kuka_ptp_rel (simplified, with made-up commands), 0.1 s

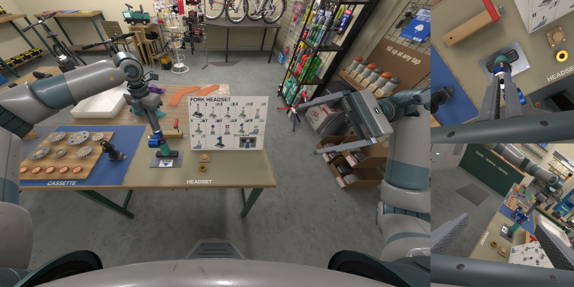R joints 24 45 14 115 130 -97 116, 432 -274 390, -9 96 -27, 89 19 40, 128. L joints 85 47 -80 103 -92 96 37, 607 268 229, 0 0 -100, -33 -95 0, 9. Torso joints 809. Base. Head 0 50. Camera 134 -2 679, 64 0 -77, 0 -100 0

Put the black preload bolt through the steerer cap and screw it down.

L: PTP_REL {A1 -0.06, A2 0.05, A3 0.07, A4 -0.02, A5 0.09, A6 -0.11, A7 -12.36}
L: GRIP(0.5)
